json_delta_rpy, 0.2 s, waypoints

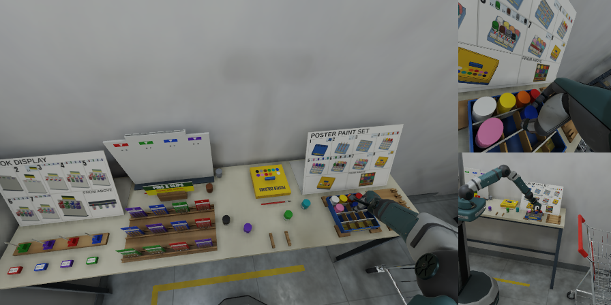R 529 510 48, -7 10 -99, 81 59 0, 17, tips 17 24 125, 15 67 125, 7 45 63. Base. Head 83 52. Camera -51 248 825, 8 62 -78, 99 -12 0

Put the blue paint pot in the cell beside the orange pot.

{"arm": {"position": {"x": 0.1, "y": 0.0, "z": 0.2}, "grip": 0.02, "thumb": {"thumb_x": 0.0, "thumb_y": 2.0, "thumb_z": 0.0}, "index": {"index_x": 0.0, "index_y": -2.0, "index_z": 0.0}, "middle": {"middle_x": 0.0, "middle_y": 0.0, "middle_z": 0.3}}, "base": {"forward": -0.2, "left": 0.0, "turn_left": 0.0}}
